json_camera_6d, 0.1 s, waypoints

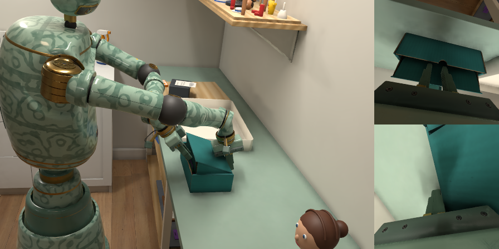R 166 160 1396, 19 86 48, -97 24 -5, 0. L 1 109 1334, 55 70 45, -16 -45 88, 24. Base. Camera 784, 10 -89 -44
{"right": {"position": [0.166, 0.160, 1.396], "rotation": [0.157, 0.457, -0.875, -0.969, 0.241, -0.048], "gripper": 0.000}, "left": {"position": [0.001, 0.109, 1.334], "rotation": [-0.818, 0.559, 0.136, -0.159, -0.446, 0.881], "gripper": 0.024}, "base": [0.000, 0.000, 0.000]}

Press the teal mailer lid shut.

{"right": {"position": [0.166, 0.168, 1.400], "rotation": [0.151, 0.462, -0.874, -0.965, 0.259, -0.030], "gripper": 0.000}, "left": {"position": [0.004, 0.109, 1.334], "rotation": [-0.813, 0.567, 0.132, -0.170, -0.448, 0.877], "gripper": 0.024}, "base": [0.000, -0.001, 0.001]}
